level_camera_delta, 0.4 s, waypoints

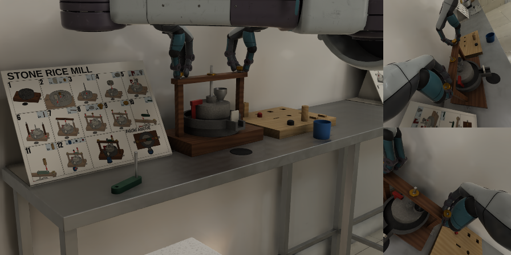R 162 182 1546, -1 100 0, -71 0 70, 18, tips 21 39 153, 35 77 154, 9 78 154. L -36 180 1387, -2 100 1, -39 1 -92, 18, tips 23 -39 153, 34 -76 154, 9 -80 155. Base. Camera 419, 0 25 97, 100 0 0

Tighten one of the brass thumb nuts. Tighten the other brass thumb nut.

R499500500501586498485t502517495i498492498m499493497 L499500501499587500485t499484495i499506497m499508497 B500500500
